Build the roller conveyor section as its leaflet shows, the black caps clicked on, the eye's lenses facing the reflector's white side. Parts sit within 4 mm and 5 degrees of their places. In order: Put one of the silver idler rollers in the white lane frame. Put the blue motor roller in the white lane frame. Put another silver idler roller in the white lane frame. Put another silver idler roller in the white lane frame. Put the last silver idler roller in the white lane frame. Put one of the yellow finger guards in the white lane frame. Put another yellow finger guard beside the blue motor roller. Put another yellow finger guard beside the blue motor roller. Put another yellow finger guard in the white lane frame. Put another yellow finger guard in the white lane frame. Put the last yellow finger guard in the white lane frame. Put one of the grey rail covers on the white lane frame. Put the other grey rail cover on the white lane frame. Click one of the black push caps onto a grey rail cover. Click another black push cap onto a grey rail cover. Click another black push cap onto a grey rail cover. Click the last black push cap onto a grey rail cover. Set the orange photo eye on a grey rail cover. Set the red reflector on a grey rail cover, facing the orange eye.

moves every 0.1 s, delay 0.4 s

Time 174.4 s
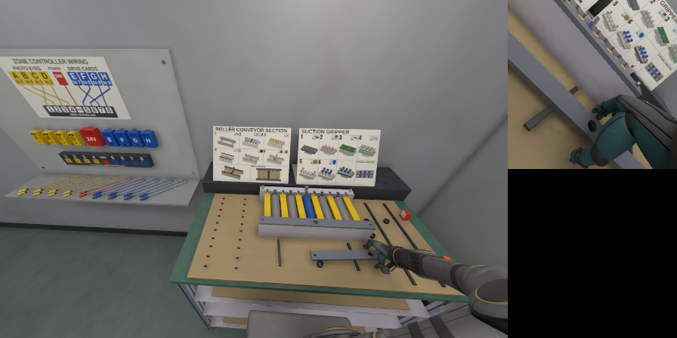C537 R619670333500600500502500600066t513509605i518588605m503587606e589568263

R500499505i500492499m500489499
R500499505i500491499m500489500
R500499505i500491500m500495500
R500500504i500495500m500495500
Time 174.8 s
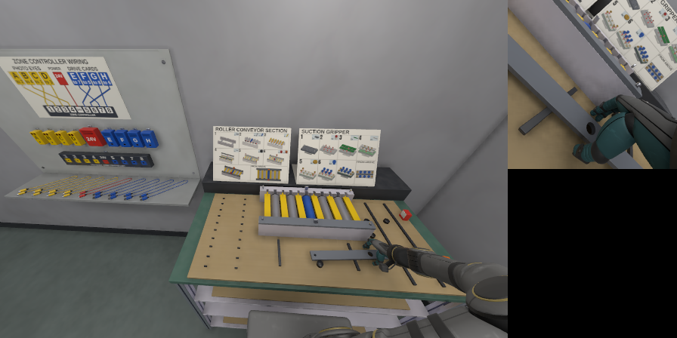C537 R619670334500600500502500600055t513513604i518581606m503581606e589568264

R500500504t500499500i500499500m500499500
R500500504t500510499i500495500m500496500
R500500505t499500500i500498500m500498500
R500500505t500507499i500494499m500497499
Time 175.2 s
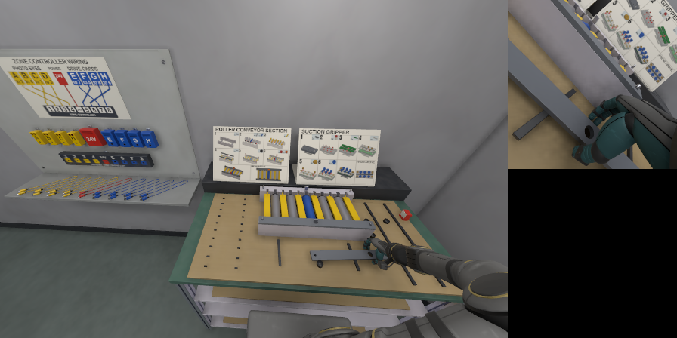C537 R619670336500600500502500600045t513512605i518570605m503570605e589568265

R500500505t500495500i500501500m500499500
Ri500501500
hold
Rt500498500
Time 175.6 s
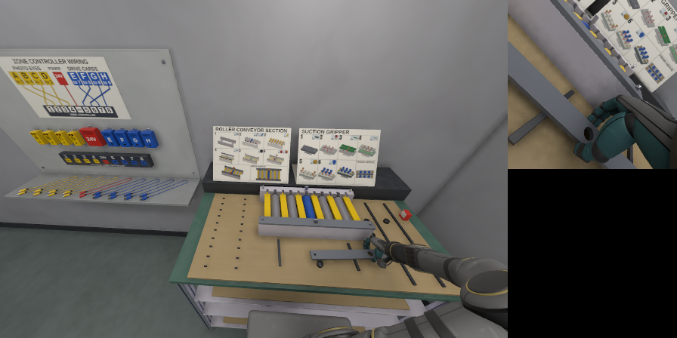C537 R619670337500600500502500600038t513515604i517566605m503567605e589568266

Rt500503500i500497500m500497500
Rt500505500i500495500m500495500
Rt500505500m500495500
Rt500505500i500495500m500495500
Rt500499500i500495500m500498500
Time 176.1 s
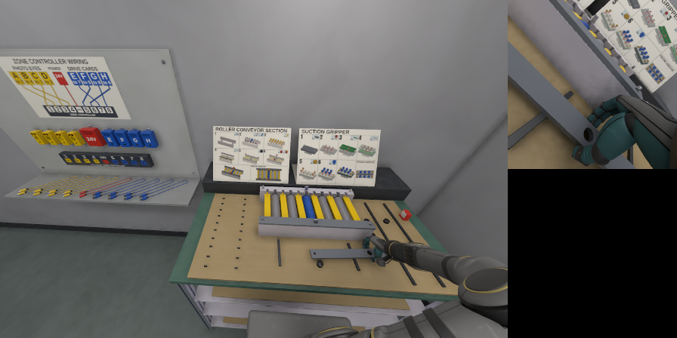C537 R619670338500600500502500600042t513512604i518566605m503566605e589569266

Ri500497500m500500499
Rt501509499i500495499m500497499
Rt502520496i500490497m500494498
Rt502527493i500486496m500492498
Rt502525493m500492498
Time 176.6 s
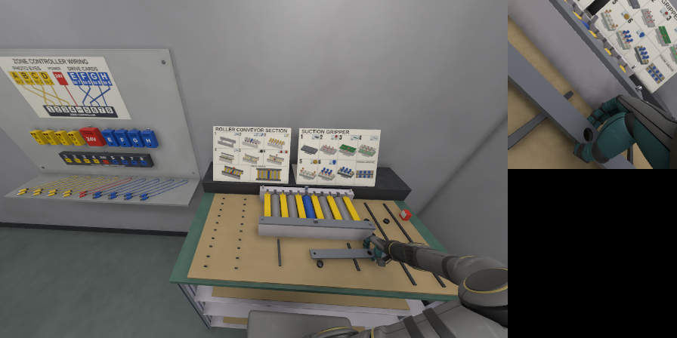C537 R619670338500600500502500600034t513514605i518561606m503562606e589569266

Rt502525493i499485496m500491498
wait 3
R500492500
R500483500
R500470501
R498461502
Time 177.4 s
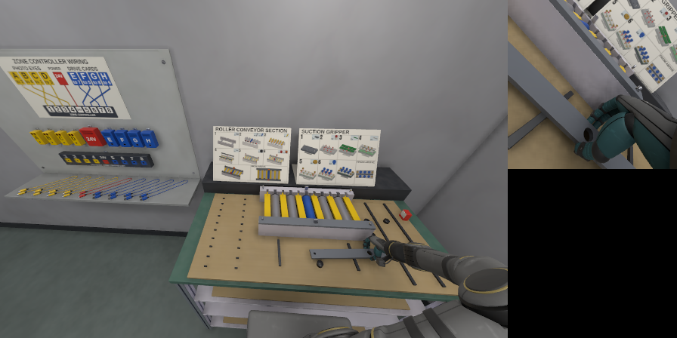C537 R619670338500600500502500600031t513517604i517560605m503561605e589569266

R496452507
R491446513
R484447524
R478451533
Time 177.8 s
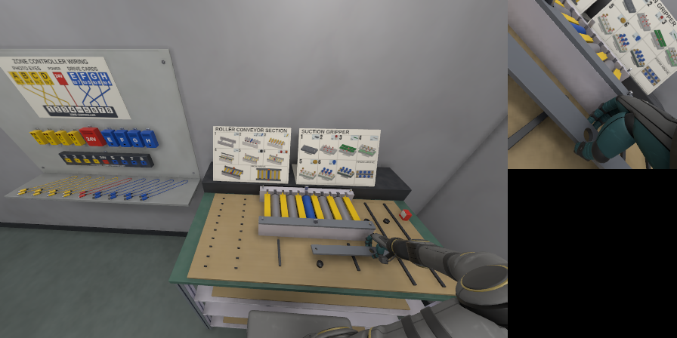C537 R619664338500600500502500600030t513517604i517560605m503561605e586566266

R472460542500501501500
R469468548
R465477552500502500500
R464484553
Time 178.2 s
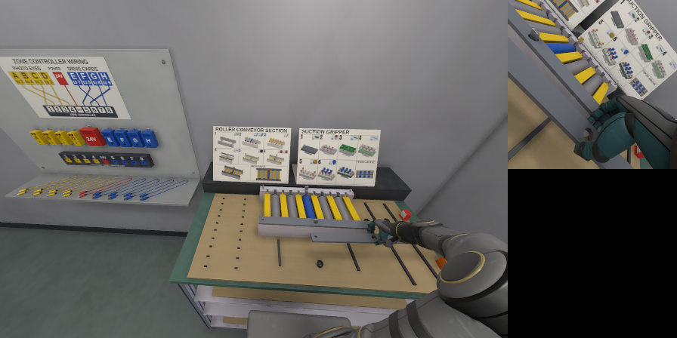C537 R616646343500600500502500600030t513517604i517560605m503560605e575559267

R463490555500502500500
R464494555
R463498555501502500500
R463500555
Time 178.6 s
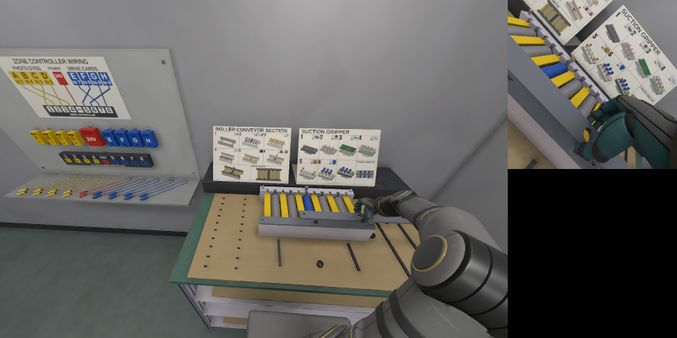C537 R605636359500600499504501600030t513517604i517560605m503560605e569557272

R463503555
R464506555501501500500
R464509554500502500500
R466512551
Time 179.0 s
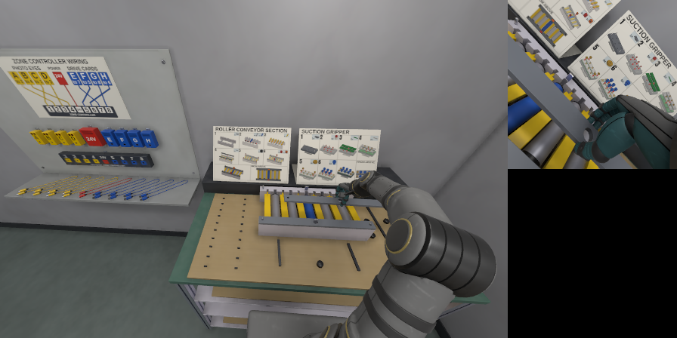C537 R592634378500600499506501600030t513517604i517560605m503560605e567559282

R469513545
R475514538501501500500t501524493m501490497
R482514529
R487513520501501500500
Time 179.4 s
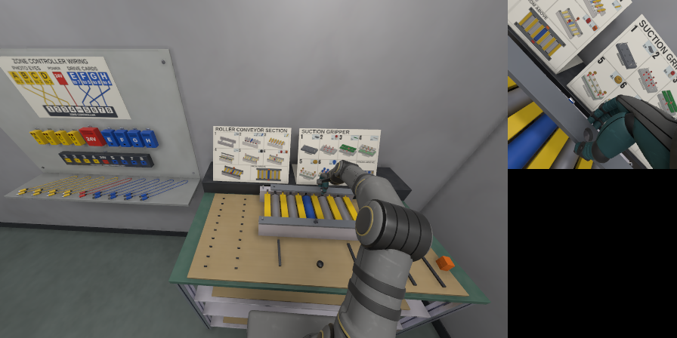C537 R574639397500600499508501600030t513517604i517560605m503560605e557571297

R493509511
hold
hold
hold
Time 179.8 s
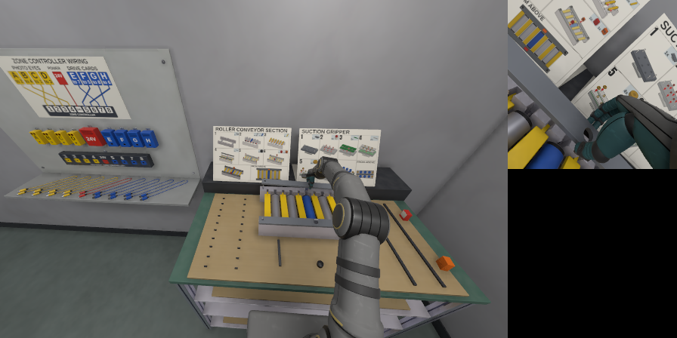C537 R567642412500600499507501600030t513517604i517560605m504560605e557577310

hold
hold
R501499499
hold
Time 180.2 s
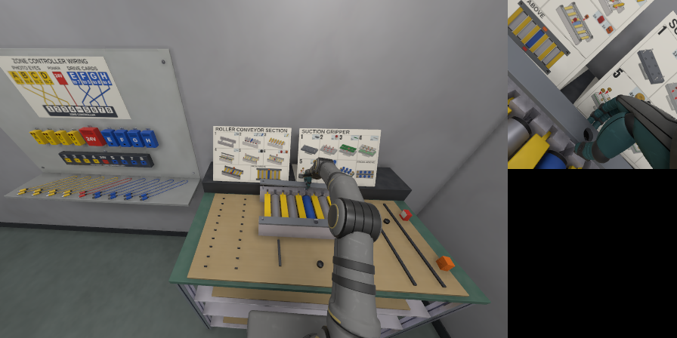C537 R564643407500600500509500600030t513517604i517560605m504560605e552579306

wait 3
R500499499499499498500
R500499499499499496500
R500501500
R500503500
R500506500
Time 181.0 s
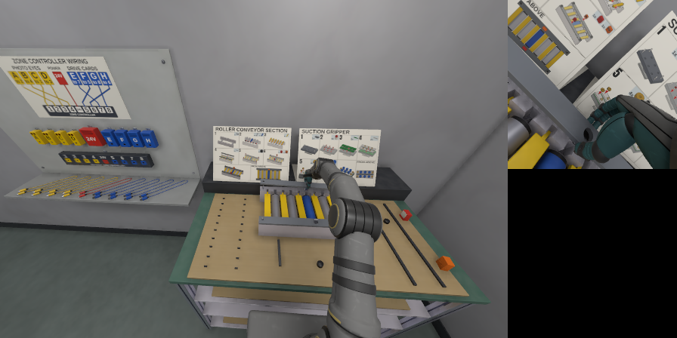C537 R564643407500600500509500600030t513517604i517560605m504560605e552578306

R500506499
R500506499
R500506500
R500506500
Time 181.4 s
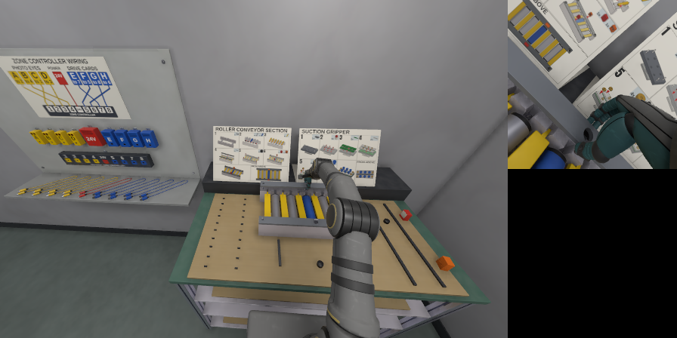C537 R566645414503600499507501600030t513517604i517560605m504560605e555580312

R500507500
R501507499
R501506500
R501506500
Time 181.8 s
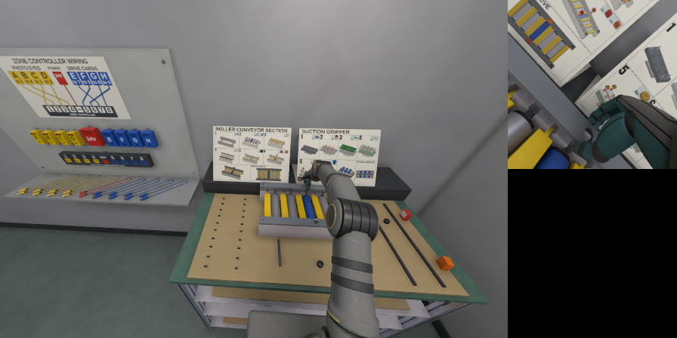C537 R564647407503600499508501600030t513517604i517560605m504560605e551579306

R500505500
R500504499
hold
hold
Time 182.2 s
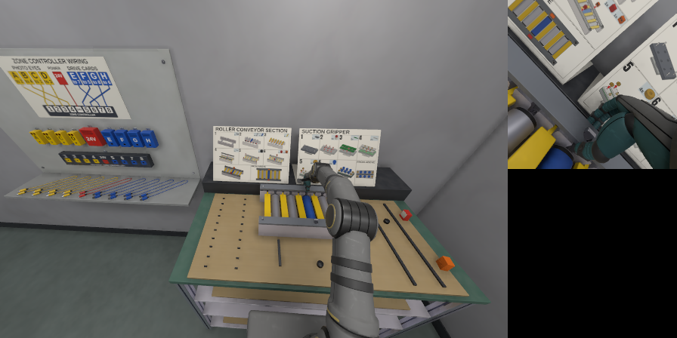C537 R566650414503600499507501600030t513517604i517560605m504560605e555581313

hold
R500500500t501516496i500490498m500493498
Rt500504500i500498500m500498500
Rt500499500i500501500m500501500
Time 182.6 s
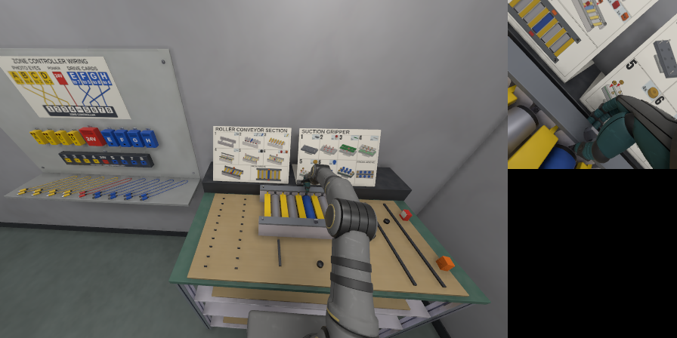C537 R564651407503600499508501600031t513517604i517560605m504560605e552580307

Rt500499500i500502500m500502500
Rt500499500i500502500m500502500
Rt500498500i500502500m500503500
Ri500502500
hold
R501496500t500497500i500504500m500503500
R502488499
R504478497t500498500
R512470491
R522468483t500502500i500499500m500499500
R534469473t501509499i500495499m500497499
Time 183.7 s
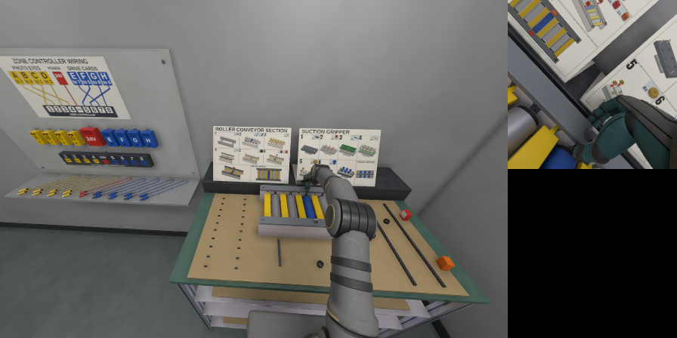C537 R564650407503600499508501600041t513512605i517565605m503566606e552580307

R542474466500499501500t500504500i500497500
R548479461t500509499i500495499m500496499
R551485459t500499500i500500501m500499500
R552490459i500501500
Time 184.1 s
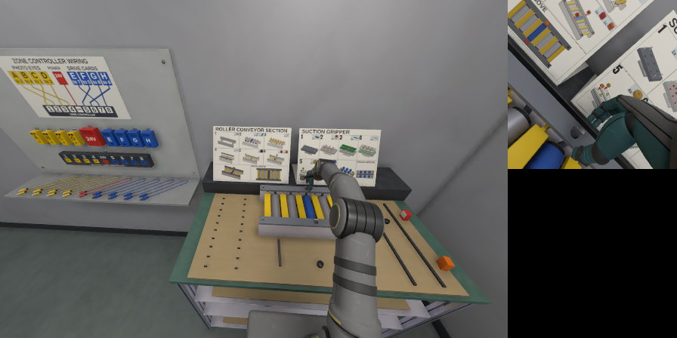C537 R569643411503600499507501600043t513511605i517567605m503567606e556577310

R552494459500499501500
R552498458t500498500
R552502458
R551506459
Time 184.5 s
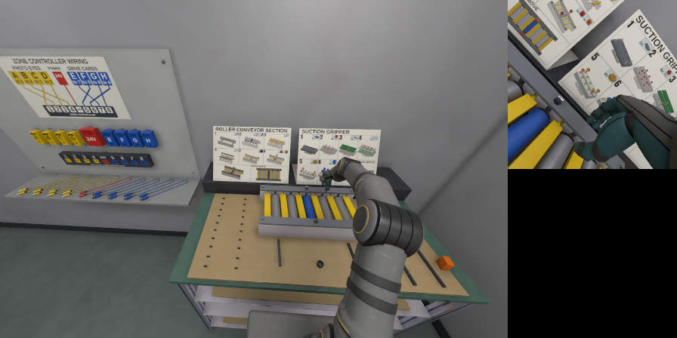C537 R591636395503600500508500600031t513518604i517562605m504563605e568570296

R550511460500499501500
R549517460
R548524462
R544531465500500501500
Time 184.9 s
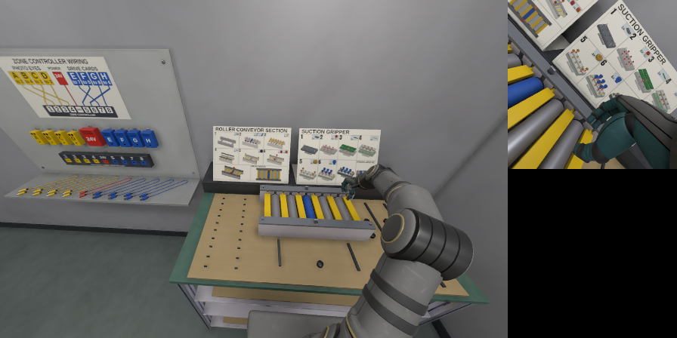C537 R608634380502600500506500600036t513515604i517564605m504563605e574565286

R537537471
R527540478
R518539486
R509534492
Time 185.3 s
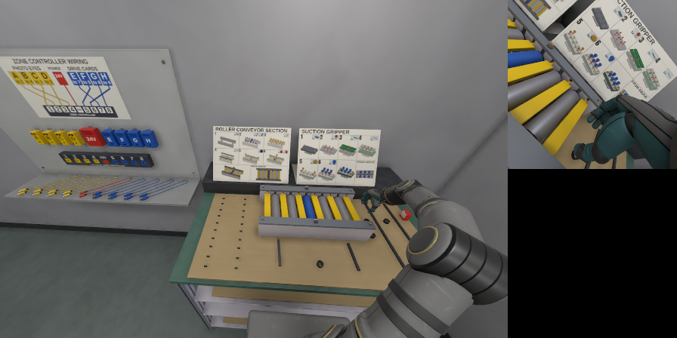C537 R625640367501600500505500600036t513515604i517564605m504563605e583568281

R505526496
R501515499
hold
hold
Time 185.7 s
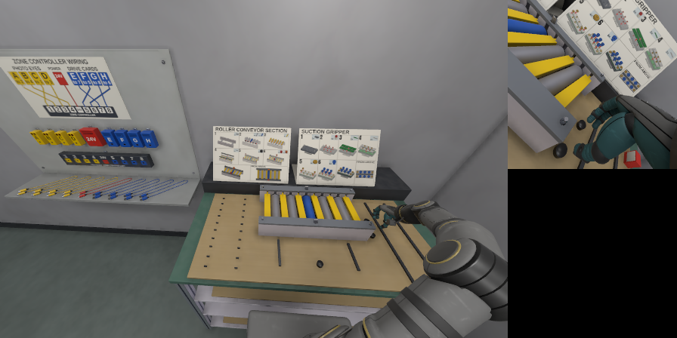C537 R634653359500600500505500600036t513515604i517564605m504563605e590574279

hold
hold
hold
R499500501
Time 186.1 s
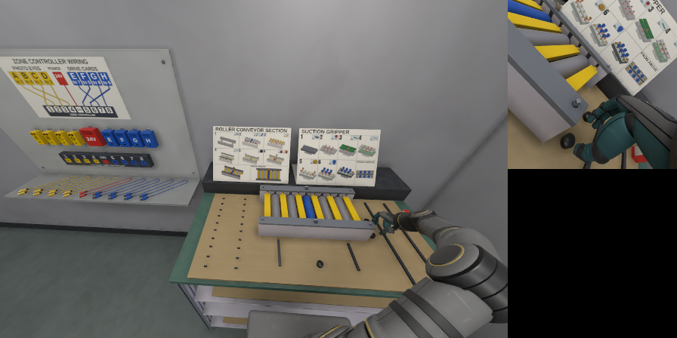C537 R635659359500600500505500600036t513515604i517564605m504563605e592576279

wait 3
R500508501
R500516501500499500500
R500525501
R500528500t500503500i500498500m500498500
R499526500m500499500
R499520500t500509499i500495500m500498500
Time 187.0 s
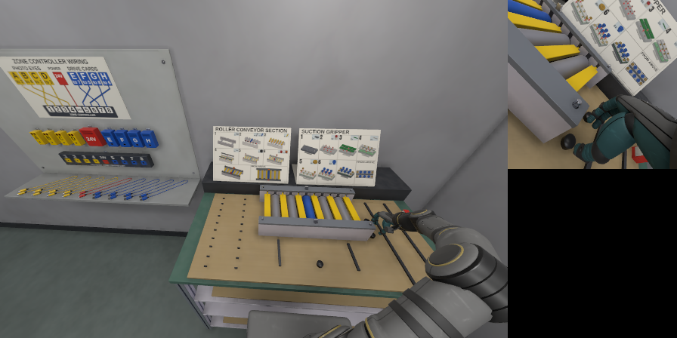C537 R635660359500600500505500600036t513515604i517564605m504563605e592577280

R500511500t500501500i501500500m500500501
R500505500t500507499i500495500m500497500
Rt500497500i500500501m500499500
Rt500500501i500498500m500497499
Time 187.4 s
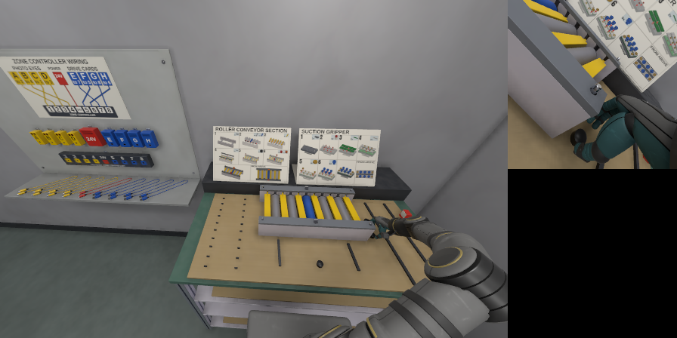C537 R635668359500600500504500600033t513517604i517563605m504562605e595581280

Rt500502501i500495500m500495500
Ri500493499
Rt500505500m500496500
Rt500505500i500497500m500495500
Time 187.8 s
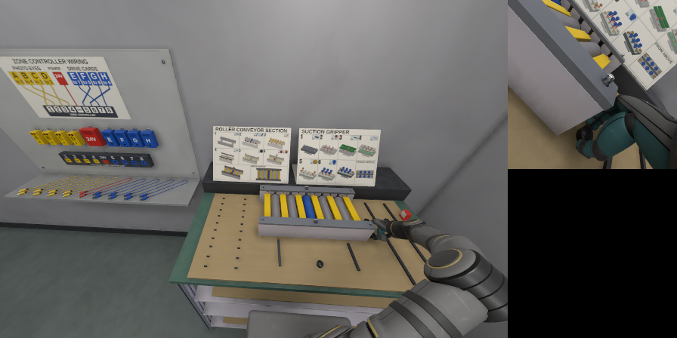C537 R635671359500600500504500600025t513522604i518559605m504561605e596582281

Rt500500499i500501500m500495500
Rt500502499i500499500m499500500
Rt500509498i500495499m500499499
Rt501517495i499490497m500497498
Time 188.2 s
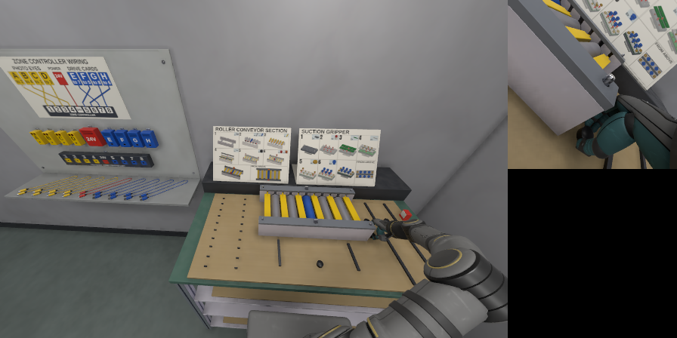C537 R635671359500600500504500600020t513522605i518555605m504556605e596582281

Rt501516496
Rm500495498
Ri500490497m501494498
Rt501515496
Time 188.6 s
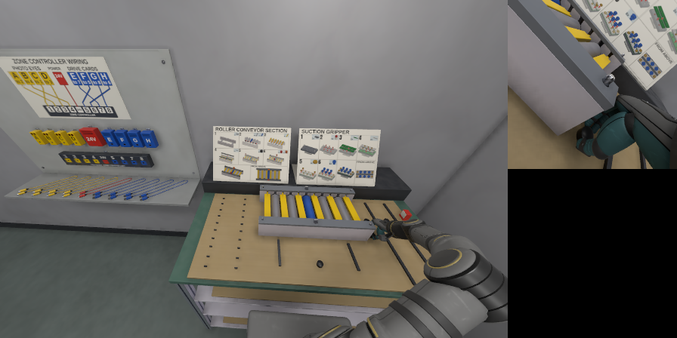C537 R635671359500600500504500600019t513523604i518555605m503555605e596582281

Rt501515495
Rt501516495
Ri499490497
R500499500
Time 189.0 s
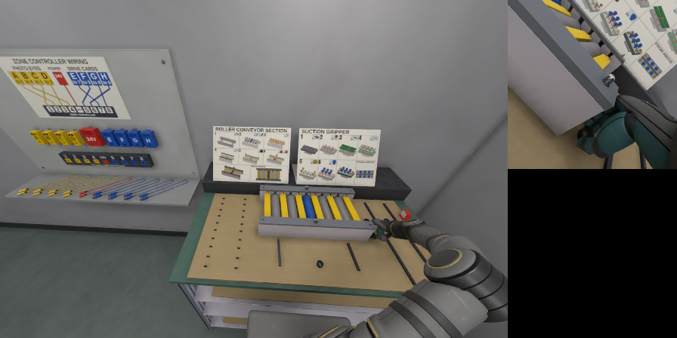C537 R635671359500600500504500600017t513525604i518554605m503555605e596582281

R500492500t502517494i499489496
R500482500m500493497
R500470500
R500460501
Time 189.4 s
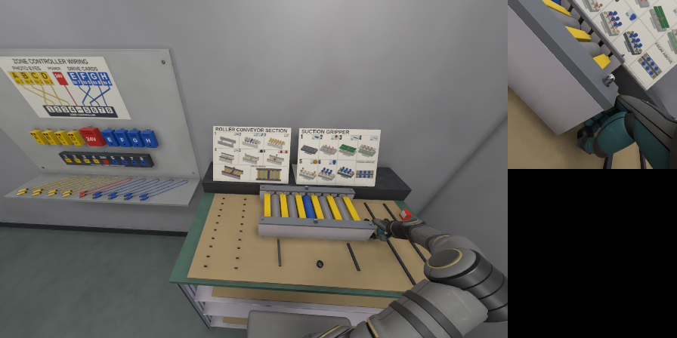C537 R635671359500600500504500600017t513525604i518554605m504555605e596582281

R499450501t502518494i499488496
R495442501500499500500
R482443501500496500500t502519493
R466449501499492501500
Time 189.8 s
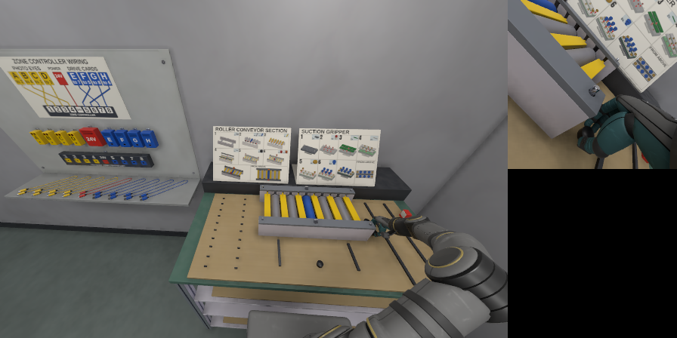C537 R635665359500600500505500600016t513525604i518554605m503555605e594580280

R451460502499488501500
R442470503499486501500
R436480503500484500500
R434486503500484500500
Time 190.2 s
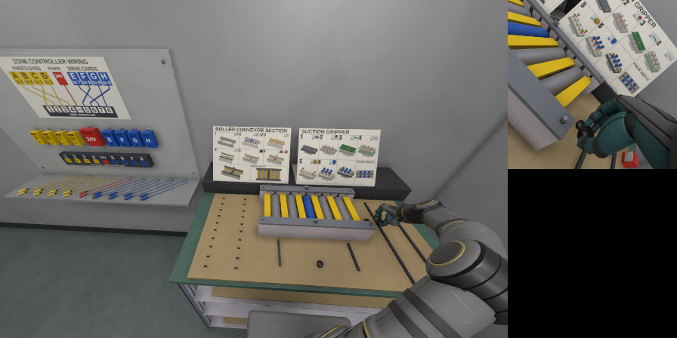C537 R632646359501600500502500600016t513525604i518554605m503555605e588571278

R433491502500483500500
R433494503500483501500
R432496503500483501500
R432498503500483501500
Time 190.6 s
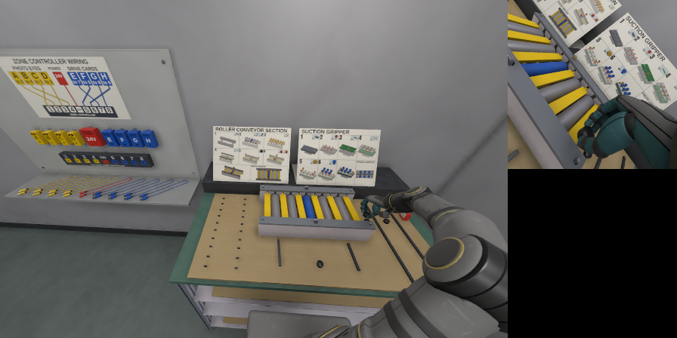C537 R612636360501600500486500599016t513525604i518554605m503555605e578562274

R432500503500484500500
R432502503499484501500
R433503503499484501500
R433503502500483501500
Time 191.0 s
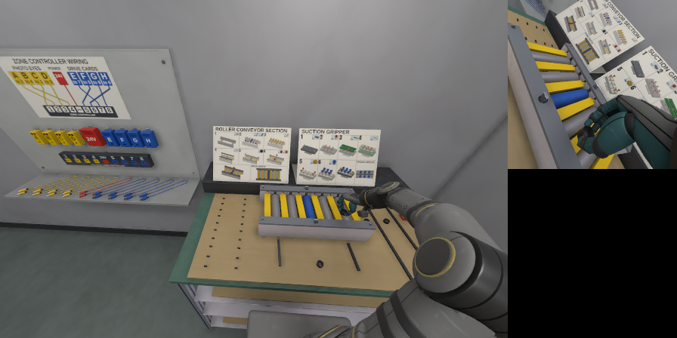C537 R586633360501600500464500593016t513525604i518554605m503555605e567556272

R433505502500483500500
R433505502500483500500e496501506
R433507503500483500500
R434508503500484501500
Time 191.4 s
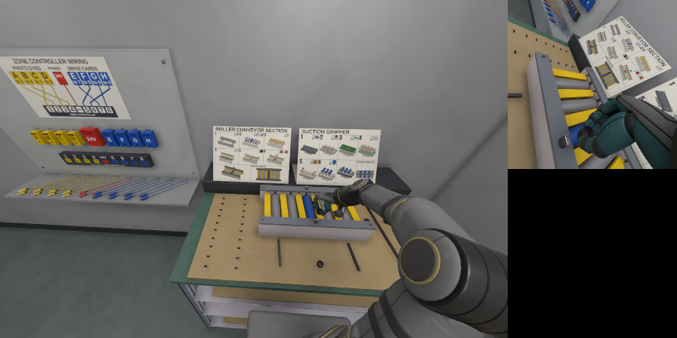C537 R565635360500600500448500585016t513525604i518554605m503555605e563555271

R434510503500484501500
R436511503500485501500
R443511503500486500500
R452512502500488500500
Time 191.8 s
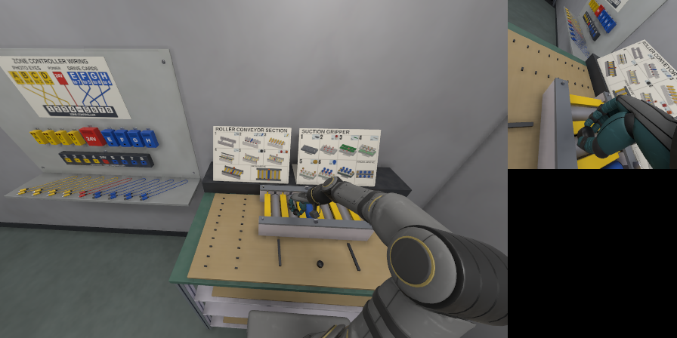C537 R538636363501600500434501575016t513525604i518554605m503555605e555554274

R463512501500491500500
R474512501500493501500
R486508501t501518494m500492497
R494504501
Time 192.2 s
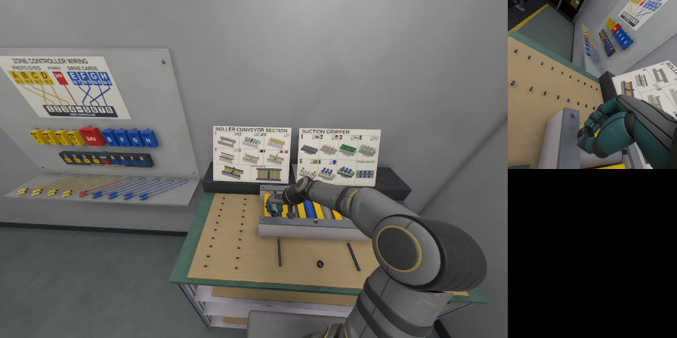C537 R517640364501600500422501562016t513525604i518554605m503555605e555557281

hold
hold
hold
hold
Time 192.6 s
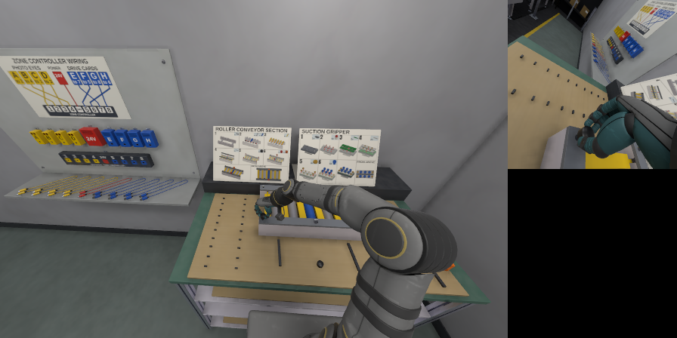C537 R508644364500600499417500556016t513525604i518554605m503555605e555559287

hold
R502500500
hold
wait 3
R501500500499500504500
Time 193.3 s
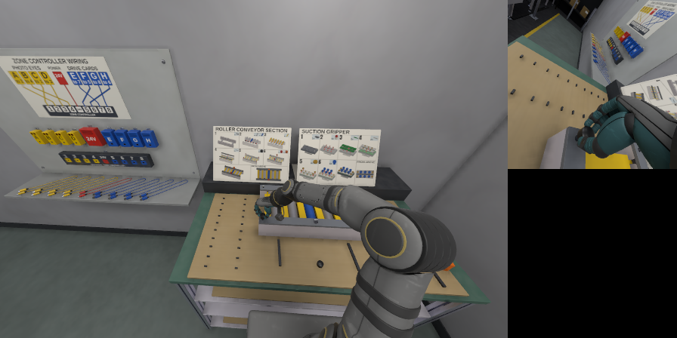C537 R508644364500600500417500556016t513525604i518554605m503554605e555559288

R501501500498500507500
R501503500498500507500
R501505500
R500506500
R500507500
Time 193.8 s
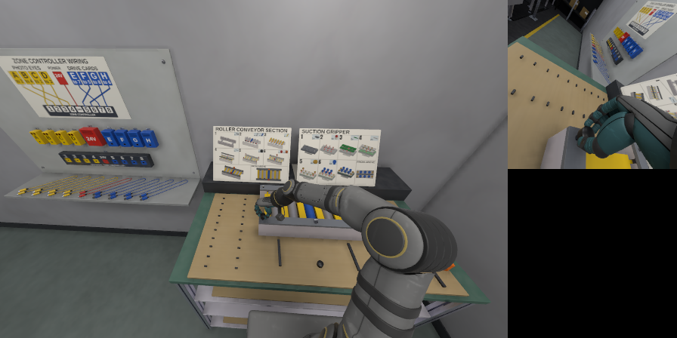C537 R508644364496600499417498556016t513525604i518554605m503554605e557560288

R500507500
hold
hold
R501500500
